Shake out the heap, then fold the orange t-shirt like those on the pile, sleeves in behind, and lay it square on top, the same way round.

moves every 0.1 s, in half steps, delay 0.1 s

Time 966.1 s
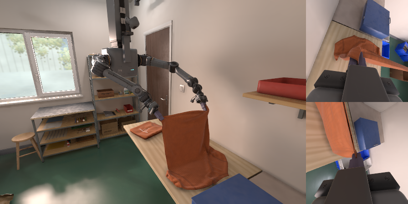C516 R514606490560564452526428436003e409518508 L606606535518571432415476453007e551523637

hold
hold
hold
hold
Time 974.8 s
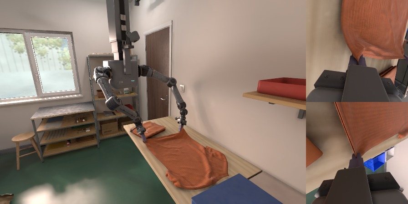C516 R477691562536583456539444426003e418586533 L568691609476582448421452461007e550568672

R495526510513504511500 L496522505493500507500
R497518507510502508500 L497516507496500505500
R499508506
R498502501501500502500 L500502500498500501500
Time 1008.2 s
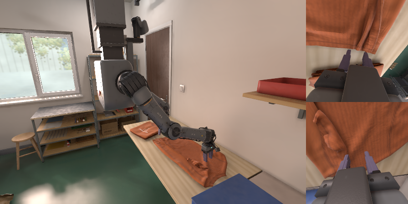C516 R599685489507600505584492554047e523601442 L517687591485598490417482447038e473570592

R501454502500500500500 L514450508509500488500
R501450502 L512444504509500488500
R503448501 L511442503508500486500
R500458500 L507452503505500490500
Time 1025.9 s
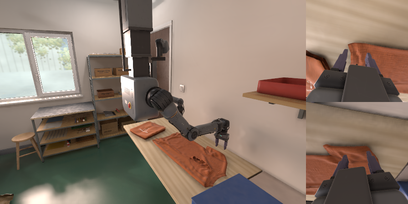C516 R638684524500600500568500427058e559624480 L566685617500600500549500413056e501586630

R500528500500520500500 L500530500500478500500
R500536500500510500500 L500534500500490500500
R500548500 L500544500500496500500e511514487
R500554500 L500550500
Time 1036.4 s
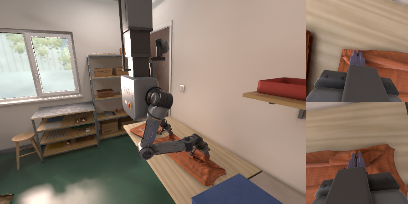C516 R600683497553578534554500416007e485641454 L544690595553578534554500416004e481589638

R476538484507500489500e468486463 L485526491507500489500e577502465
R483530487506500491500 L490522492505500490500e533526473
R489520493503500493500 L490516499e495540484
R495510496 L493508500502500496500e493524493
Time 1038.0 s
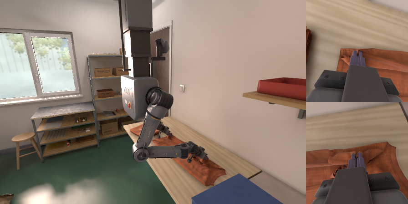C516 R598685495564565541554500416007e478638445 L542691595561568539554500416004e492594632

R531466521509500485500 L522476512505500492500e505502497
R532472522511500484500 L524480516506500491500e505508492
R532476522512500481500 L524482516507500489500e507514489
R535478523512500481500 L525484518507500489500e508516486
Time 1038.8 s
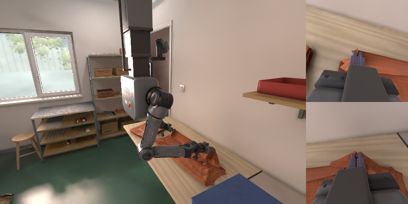C516 R613674505578538550554500416007e485640450 L553683602571554546554500416004e493598629

R522494512507500489500 L516496514505500492500e490512499
R511498507 L509498506
L503500501
hold
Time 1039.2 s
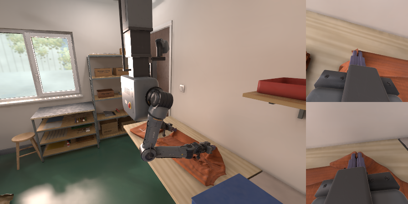C516 R617673508580531551554500416007e489642452 L555682604573550547554500416004e491601629

hold
hold
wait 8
R492500495 L493500497
R484500489502500499500 L489500493e488516496
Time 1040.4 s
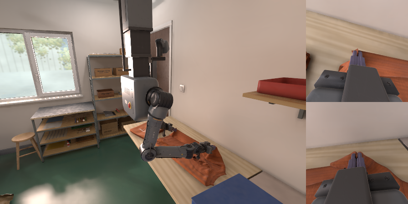C516 R617673508580531551554500416007e489642452 L555682604573550547554500416004e491601628

R471502480502500496500 L481502484e461540494
R464502475502500496500 L474504481501500497500e418564492
R461504475502500496500 L469504484502500496500e400568486
R461508475502500496500 L470504486e410556483
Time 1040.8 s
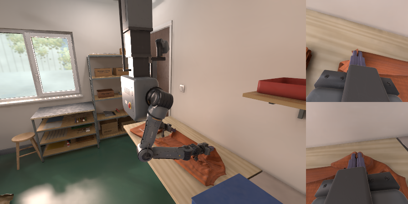C516 R612673504580529552554500416007e483640449 L552683601573550547554500416004e482609627

R462512476504500495500 L476504487502500496500e426544479
R466514479 L477508486e441536477
R472514482501500497500 L479510489e459524483
R481510488501500497500 L487508494502500499500e474516488
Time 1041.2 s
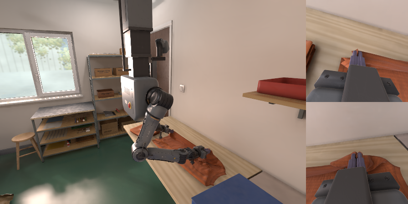C516 R603676499581526552554500416007e476637445 L546684598574548548554500416004e465619623

R492506495 L494502499
R499502498 L499500498
hold
hold
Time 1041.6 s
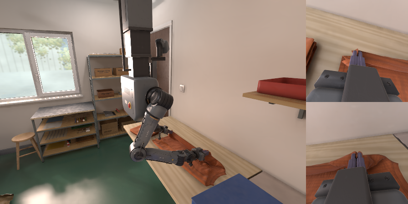C516 R601677497581524553554500416007e474636444 L544685597574547548554500416004e462621621

hold
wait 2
Re504500483
Re514500449
Re525498426
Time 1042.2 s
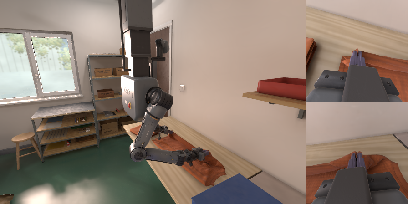C516 R601677498581524553554500416007e474636443 L544685597574547548554500416004e462621621

Re534494421
Re539492422
Re545492428
Re550490432
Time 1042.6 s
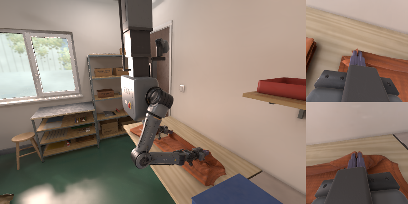C516 R601677498581524553554500416007e481635426 L544685597574547548554500416004e462621621

Re555488436
Re559488443
Re562486448
Re565484453
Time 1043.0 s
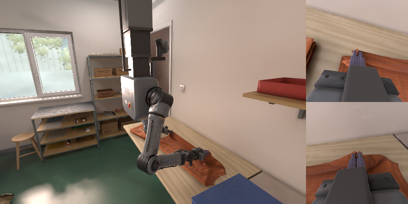C516 R601677498581524553554500416007e493632412 L544685597574547548554500416004e462621621

Re569484460
Re571484466
Re569482472
Re569482479
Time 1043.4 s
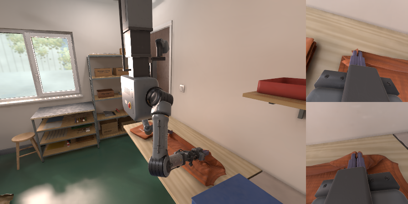C516 R601677498581524553554500416007e508629402 L544685597574547548554500416004e462621621

Re569482483
Re568482489
R499500498500500500536e554484493 L499500498500500500534
R495500496e527490495 L495498496e486504497
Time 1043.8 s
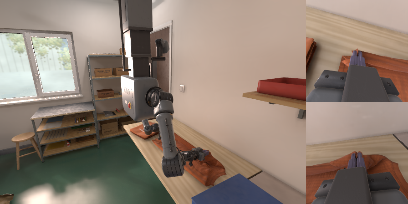C516 R601677497582524553554500416007e523625398 L544685597574547548554500416004e462621621

R486498492e503494493 L488498491e471510492
R477496489e493492488 L477496486e461514486
R471492483 L470492481e448518480
R465484477 L465484477e432518474
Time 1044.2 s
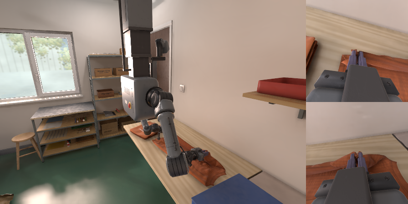C516 R598676496582525552554500416018e526622396 L541684595574547548554500416017e457623619

R457476472498500501500 L457476472498500501500e423516470
R450468468495500508500 L447468467496500505500e417512469
R445460463491500512500 L443458465495500510500e414506463
R445450463489500516500 L445448463493500511500e411504454
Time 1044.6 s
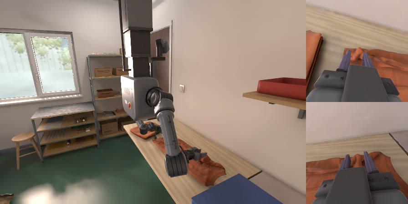C516 R589671490581528552554500416043e523616389 L532679589573550547554500416038e441627613

R450442468488500519500 L449440466491500512500e412502444
R457438472488500519500 L456438471491500512500e420504434
R466442479489500516500 L468440478493500511500e433504429
R478452488493500511500e528460485 L477450486495500510500e450506430
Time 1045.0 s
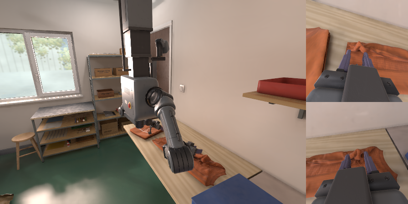C516 R577659482576543549554500416043e526601379 L521667581568560543554500416038e422627601

R489466493495502508500e537472496 L487464494497500507500e468506444
R498482497e526488500 L496482498
hold
hold
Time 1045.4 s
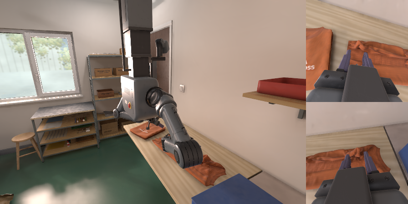C516 R574651480573550547554500416043e533594378 L517659579564564541554500416038e414628590

hold
hold
hold
R498500501e520500506
Re533496508
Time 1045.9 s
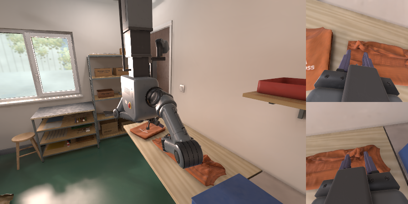C516 R574651480573550547554500416043e533594378 L517659579565564541554500416038e414628590

Re530496507 L501500502
Re526498508
Re526498508
Re524498509
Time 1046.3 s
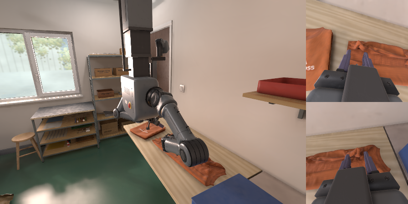C516 R574651480573550547554500416043e539594380 L517659579565564541554500416038e414628591

Re523498507
Re524498509
Re524498509
Re522498510
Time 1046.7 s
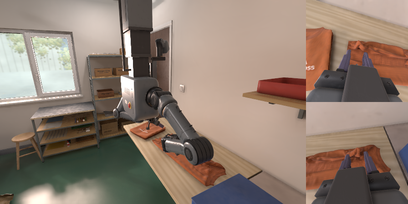C516 R574651480573550547554500416043e544594382 L517659579565564541554500416038e414628591

Re520500509
Re520500509
Re521500511
Re523498511
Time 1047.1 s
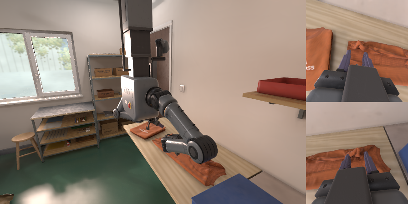C516 R574651480573550547554500416043e549593384 L517659579565564541554500416038e414628591

Re522500512
Re522500512
Re524498513
Re522498512
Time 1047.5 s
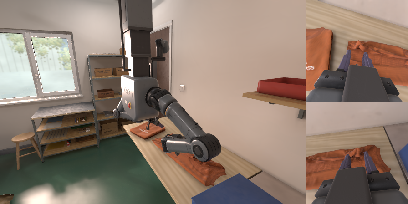C516 R574651480573550547554500416043e554593387 L517659579565564541554500416038e414628591

Re524500516
R503502501498500501509 L503502501499502503509
R509504504494498506500e515482502 L509504506501506506500e501502497
R510506505494496509500e524472504 L512504509504510510500e501502497
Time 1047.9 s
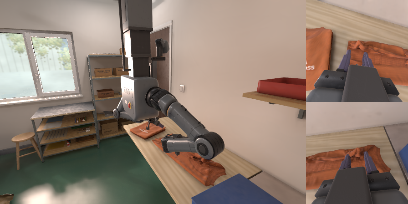C516 R574652481573550547554500416043e558593390 L517659579564565541553500415038e414628591

R510506508495496510500e539470518 L512506509504510510500e502502499
R510506505492496510500e550464528 L513504511502510508500e504502502
R512504504492496510500e540460520 L513504511504510510500e504502502
R512504504494498509500e522460505 L512504509504510510500e506502501
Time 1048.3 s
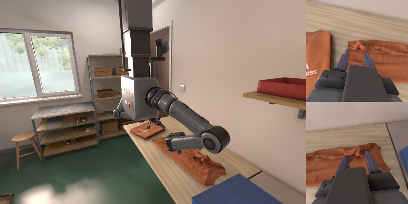C516 R576653482568558546557499418052e566586393 L520660581563568538547506412047e415628591

R513508506492496510500e505456490 L514508508505512511500e507502503
R515510509489494513500 L517510513506516513500e509504504
R517508508487494517500 L521510515507518515500e511506503
R516508507487494517500 L521508515505518516500e518506510
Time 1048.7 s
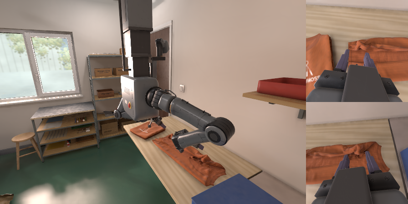C516 R579654483562565544559498419052e568576392 L524662584560572534537513408047e416629591

R513508506488494515500 L518506515505518516500e521502520
R513508506488494515500e490474487 L517508516507516515500e523500526
R513510506487494517500e507478503 L518508515507518515500e523496530
R515512502485494518500e529480524 L519508512506520517500e515496524
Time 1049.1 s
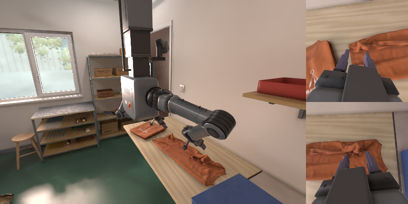C516 R583656485552575540562498422052e565567387 L528663587556577530523521405047e421630595

R518512503482492520500e545482538 L521508515507522519500e503502498
R517512504481492523500e550486547 L519510516508524521500e497516460
R515512502481494523500e547490551 L516510514506524522500e504528437
R515512502480492521500e545490550 L515510512506524522500e517530440
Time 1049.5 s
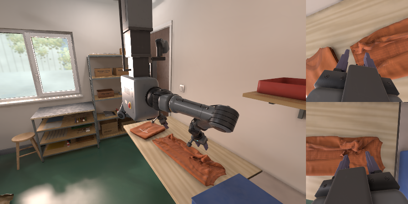C516 R587658486539586533567498426052e572564393 L532665591549583526503528404047e422631594

R514510503480492521500 L513508513508526521500
R515510505481492523500 L513506513509526523500
R514508503483488518500 L512506512507522519500
R515506505487478510500 L510506513502520515500
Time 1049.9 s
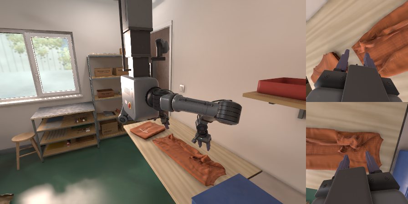C516 R591660487522595522571499430052e581561404 L535667593538589523480532408047e428636585

R514508503490470504500 L508508505498518513500
R514508503491468501500 L506508501497516511500
R516506507494466501500 L508504509497516511500
R516506507494466501500 L509504511497516511500
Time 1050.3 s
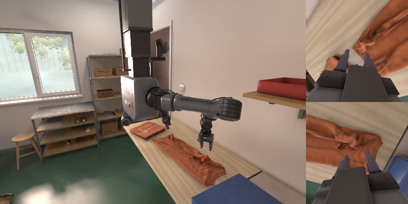C516 R594662487514597517584497445052e585560410 L537669595532593518464530412047e434641576

R517506504493468500500 L509506506497516511500
R515506505493468500500e512490523 L506506506497516511500
R513506506494466501500 L505504509497518511500
R514506503494466501500 L507504507497516511500
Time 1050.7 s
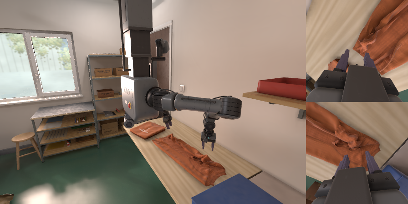C516 R597663489509598515595496469052e587559413 L539670597526596513451524417047e441643570

R513506502493466500500 L506504506497516511500
R514506503493466500500 L504504507497516511500
R512506504494468501500 L504504507497516511500
R514504503493468500500 L505504504497516511500
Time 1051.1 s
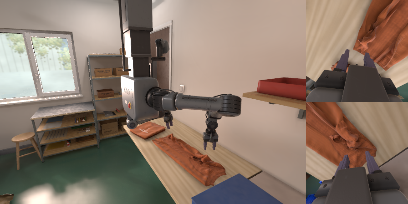C516 R600665490505599512600495495052e589558418 L540671599519598508438518423047e448644569

R511504503493466500500 L502502503499516510500
R510506501492466502500e511490529 L500504504497516511500
R510506501491468501500e511492529 L500504504497516511500
R511504503493468500500e507506519 L502502503497518511500
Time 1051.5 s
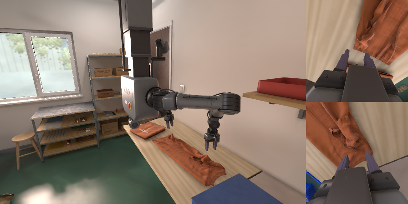C516 R603666490502600507598497521052e591557423 L540672599511599504428511431047e453644570

R509506499494468501500e505510516 L501502502497518511500
R509504499494466501500e505504520 L499500503497516511500
R507504500493470500500 L499500503498514508500
R504504500496480500500 L498500501497510507500
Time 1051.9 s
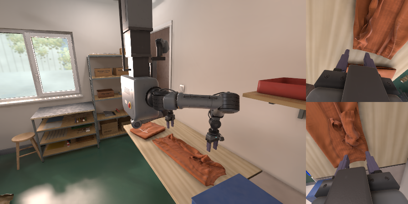C516 R605667490500600502589499545052e592558428 L541672600503600501419503441047e458644571

R500502500497488499500 L497500499498506504500
R502500499
R500500500500498500500
R500500500
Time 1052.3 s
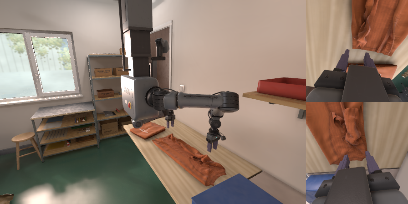C516 R606667490500600500584500554052e593557430 L540672600500600500416500446047e459644571

hold
R499504503500502500512 L501504497501500502511
R495510510 L504508495
R490520518500500500500 L507514493
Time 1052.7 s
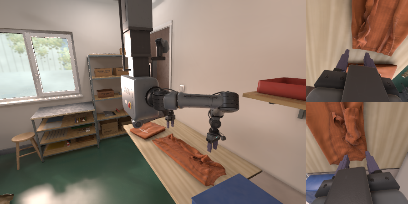C516 R606667491500600500584500554052e593558430 L540672600500600500416500446047e459644571

R486530527 L512522488
R484538528 L512528485
R487540524 L509532488
R492542517 L506536491
